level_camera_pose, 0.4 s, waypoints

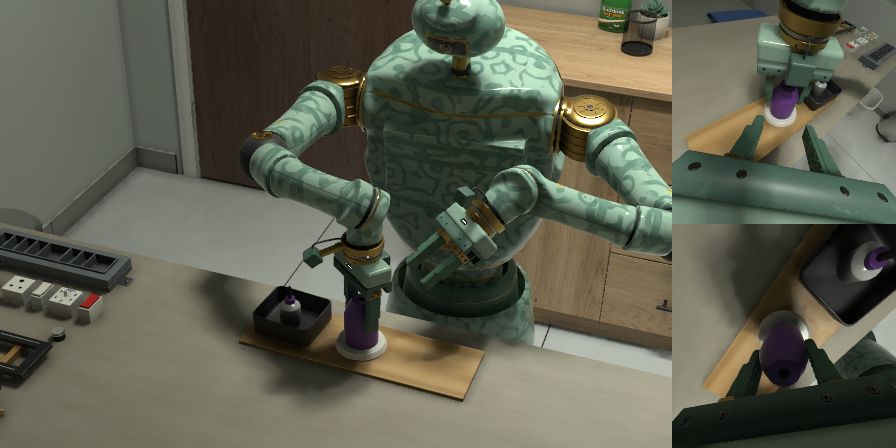R 35 1137 1489, 0 100 -1, -49 1 87, 56. L 135 1075 1527, -76 58 -29, -34 1 94, 52. Camera 1210, 0 54 84, 100 1 0
R509784622500600499451501587056 L534769632424558471466501594052

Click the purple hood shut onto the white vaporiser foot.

R509784622499600500451500587044 L533769631424558472466501594052
